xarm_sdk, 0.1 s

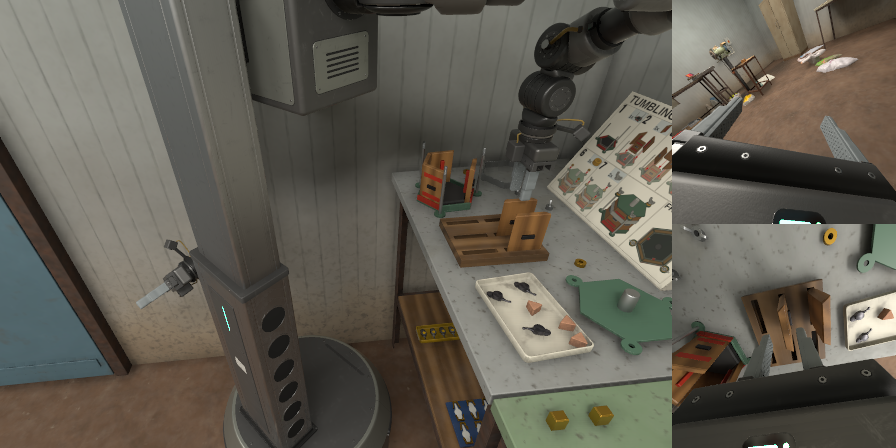R 396 -368 988, 0 0 -100, -64 -77 0, 34. L -285 218 747, -99 -1 -14, 8 77 -63, 110. Base. Camera -393 -610 1422, 56 60 -57, 71 -71 -5
right.set_servo_cartesian([396.0, -367.9, 987.9, -179.9, 0.0, -40.0])
right.set_gripper_position(263)
left.set_servo_cartesian([-285.5, 218.4, 747.1, -102.6, -49.5, 100.2])
left.set_gripper_position(850)
base.move(0.0, 0.0, 0.0)

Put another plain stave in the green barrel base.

right.set_servo_cartesian([395.4, -372.4, 986.4, -179.9, 0.1, -41.1])
left.set_servo_cartesian([-285.1, 219.2, 746.9, -102.6, -49.5, 100.2])
